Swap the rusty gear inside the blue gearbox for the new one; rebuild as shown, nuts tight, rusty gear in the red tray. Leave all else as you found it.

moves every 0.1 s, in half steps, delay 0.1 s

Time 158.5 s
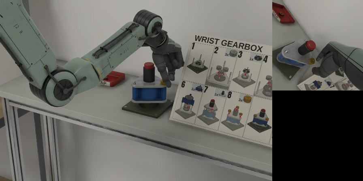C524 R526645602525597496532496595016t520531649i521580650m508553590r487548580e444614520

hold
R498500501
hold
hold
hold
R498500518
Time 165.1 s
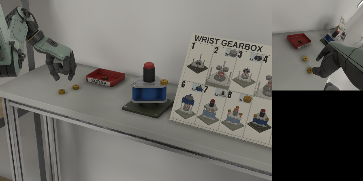C524 R428661639506599509599495485016t519532648i521581650m508553590r487548580e403606549

R497528502
hold
hold
hold
hold
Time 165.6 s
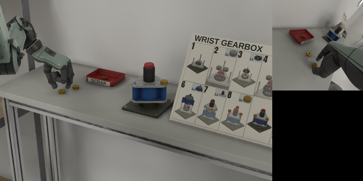C524 R427666639505599509599496485016t519532648i521581650m508553590r487548580e403606549

hold
R501510497501500502500
R502520496
R502520496
R500516500t500501500i500498500
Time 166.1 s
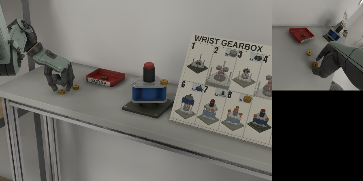C524 R427669639505599509599497485016t519532648i521581650m508553590r487548580e403607548

R500510500t500504500i500495500
Rt500508500i500492500
Rt500509500i500495500
Rt500504500
R502504499500500500500t501502499i501496499m500500499r500500499
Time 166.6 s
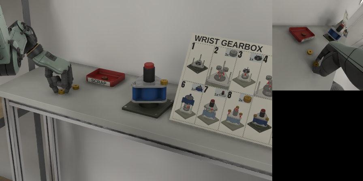C524 R427670639504599510599497485009t519536649i521576651m508553590r487548580e403607549

Rt501504498i501492498m500499496r500500497
R502500499r500500496
R508478494t501507499i501492498m500500496
R521452488m500500496r500500497
R550444474500502500500i501494499m500500496r500500497
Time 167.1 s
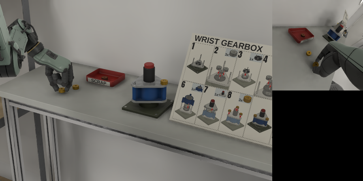C524 R429665637504599510599497485009t519535649i521574650m508552585r487548575e404608547

R579448459500504500500m500500496r500500497
R593454452500504500500i501494498m500500496r500501497
R597458451500506500500
R596460450m500501497r500501497
R596460450499504498500
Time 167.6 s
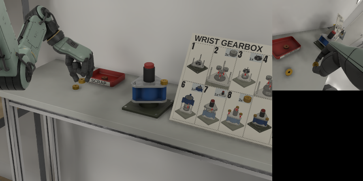C524 R454652625504599510598498481009t519535649i521574650m508552579r487549571e414614537

R596460450499506498500
R596460450r500501499
R595460451499504498500
R595462451499506498500
R593468452499506498500
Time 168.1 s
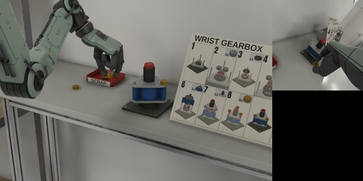C524 R483640609504599510597498476009t519535649i521574650m508553578r487551569e423616531

R586478456499506498500
R564498469
R540516480
R516516492
R503504498502500499500
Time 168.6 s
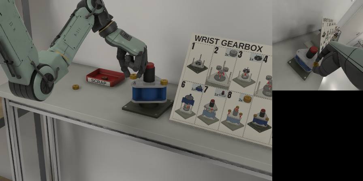C524 R496641603505599509597498474009t519535649i521574650m508553578r487551569e428616529

hold
hold
Rt502508498
hold
R500502500
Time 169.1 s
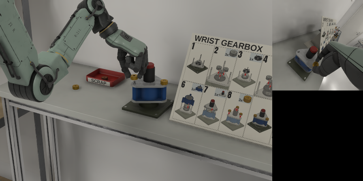C524 R496641603505599510597498474009t520536649i521575650m508553578r487551569e428616529

R502506499
R502508499
R502510499
R499510498
R499510498
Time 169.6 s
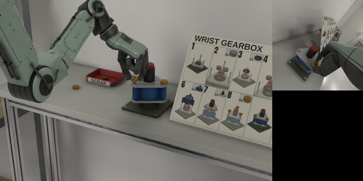C524 R496643603505599510597498474009t520536649i521575650m508553578r487551569e428616528

R500512500
R500508500
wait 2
Rt501504499i501496499
Rt500501500i500499500
Rt500499500i500501500
R501502502
R502504506499500498500t500499500i500501500
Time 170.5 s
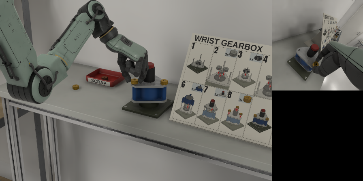C524 R496644603505599510597498474011t519534649i521576650m508553578r487551569e428617527

R499504513t500499500i500501500
R487502513t500496500i499504500
R477500506
R481498493t500497500
R487500485i500497499
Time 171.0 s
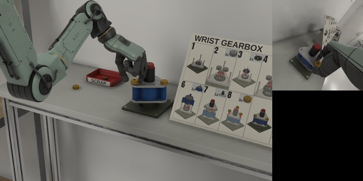C524 R494645605506599509597497474019t519531649i520585651m508553578r487551569e427617528

R488502482i500494499
R483500482i501491498
R479500490i501490498
R478500496i502488498
R492500488i502487498
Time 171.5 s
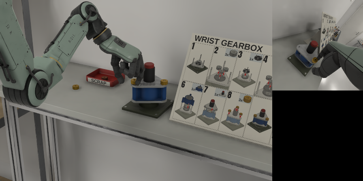C524 R490645600506599509596497474021t519530649i519587651m508553578r487551569e424618524

R510500479i502486497
R536500478i502491498
R555500482i500501500m500500502r500499502
R551500497t500501500i499506502r500498506
R534500511499500498500m500497505r500499507
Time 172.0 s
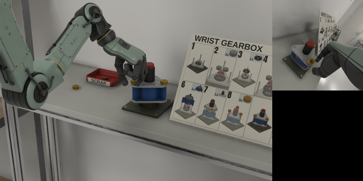C524 R499645596505599509597497475015t519530649i521577649m509553579r487549571e427618523

R510500515i499504501m499499508r500499507
R490498514t503502500
R488500518t505503500
R492500524t507501500m500501502
R501500526t508502500
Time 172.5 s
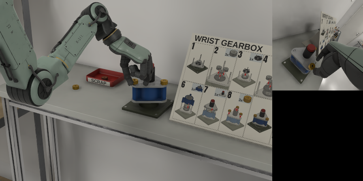C524 R499645600506599508597497475018t514529649i520581650m508552587r487548578e428617526

R503500527t510503500
R481500522t510507500
R460500515t507508499
R466498499t500503500m500500501
R484498484t496499500r500500501
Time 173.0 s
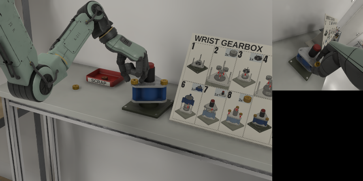C524 R494645605506599509597496475017t525533649i520586651m508552588r487548578e427616528

R488502479t495498500
R484500484i500492499
R479500490i500491498
R478500496i501490498
R491500487i502488498
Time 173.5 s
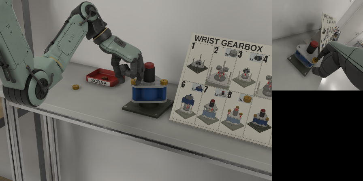C524 R490645601506599509597496474019t520531649i519587651m508552589r487548579e424618524

R510500479i502487498
R536500478i501491498
R555500482i499500500
R550500495i499505501m500500501
R534500511i499506501
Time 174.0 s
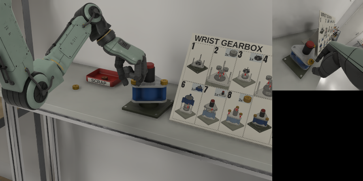C524 R498645596506599509597497475014t520531649i521576649m508552589r487548579e427618523

R510500515
R490500514
R488500518t505502500
R492500524t506501500
R499500527t508501500
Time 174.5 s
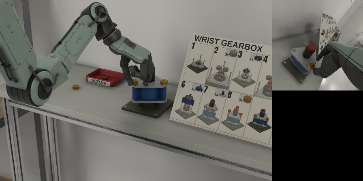C524 R499645599506599508597497475017t514530648i520580650m508552590r487548579e428617526

R503500527t509503500
R483500521t510506500
R460500515t507508500
R466500499t501503500
R484498484t496500500r500500501
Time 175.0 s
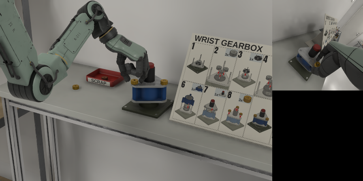C524 R494645605506599509597496475017t524533649i520586650m508552590r487548579e427616528

R487500480t495498500
R484500484i500493500
R479500490i501491499
R478502496i501490499
R491502487i502488498
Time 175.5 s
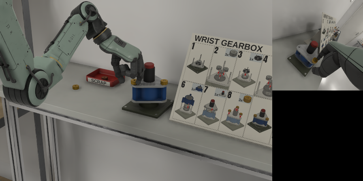C524 R490645601506599509596496474020t520531649i519588651m508552589r487548580e424618525

R507502478i502487498
R523500480i501490498
R530500487i499500500
R518500495i499505501
R506500498
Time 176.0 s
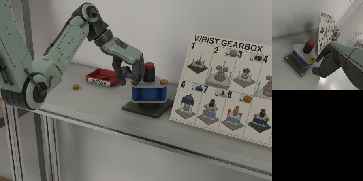C524 R494645597506599509597496474014t520531649i521576649m508552589r487548580e425619522

hold
R498500501i500502500
R502500499
R514500495
R527500494
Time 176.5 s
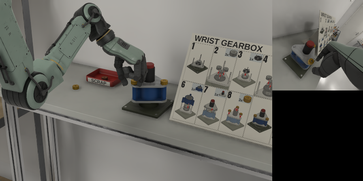C524 R496645596506599509597496474016t520531649i520581650m508552590r487548580e426619522

R531500503
R528500513
R510500515
R492498513
R488500518t505503500
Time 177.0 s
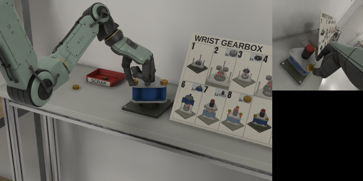C524 R500645598506599508597497475018t515530649i520581650m508552590r487548580e428617525

R492500524t506502500
R499498527t508502500
R502500525t509503500
R483500521t510506499
R461500514t507507499
